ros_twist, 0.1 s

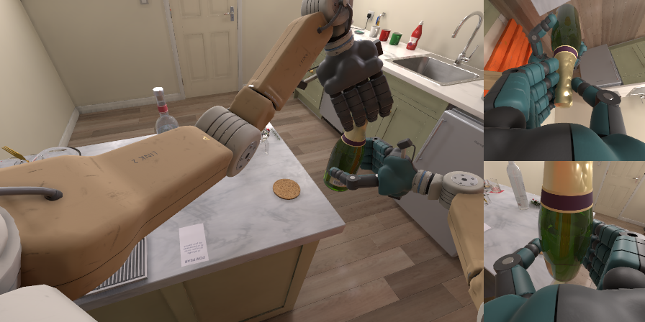R 733 14 168, 29 92 -27, 96 -28 7, 82, tips 0 -55 180, 43 52 184, 14 52 184, -14 52 184, -43 53 184. L 723 23 348, 23 -48 -85, 91 41 2, 21, tips 0 26 180, 43 -21 184, 14 -21 184, -14 -21 184, -43 -21 184. Camera 102 39 655, 66 35 -66, 47 -89 -1

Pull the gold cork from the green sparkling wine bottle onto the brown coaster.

right_twist: {linear: {x: 0.000, y: 0.000, z: 0.000}, angular: {x: 0.00, y: 0.00, z: 0.00}}
right_gripper: {position: 0.067}
right_thumb: {thumb_x: 0.000, thumb_y: 0.000, thumb_z: 0.000}
right_index: {index_x: 0.000, index_y: 0.000, index_z: 0.000}
right_middle: {middle_x: 0.000, middle_y: 0.000, middle_z: 0.000}
right_ring: {ring_x: 0.000, ring_y: 0.000, ring_z: 0.000}
right_little: {little_x: 0.000, little_y: 0.000, little_z: 0.000}
left_twist: {linear: {x: 0.005, y: -0.001, z: 0.000}, angular: {x: 0.00, y: 0.03, z: 0.00}}
left_gripper: {position: 0.021}
left_thumb: {thumb_x: 0.000, thumb_y: 0.043, thumb_z: 0.011}
left_index: {index_x: 0.000, index_y: -0.020, index_z: 0.005}
left_middle: {middle_x: 0.000, middle_y: -0.020, middle_z: 0.005}
left_ring: {ring_x: 0.000, ring_y: -0.020, ring_z: 0.005}
left_little: {little_x: 0.000, little_y: -0.021, little_z: 0.005}
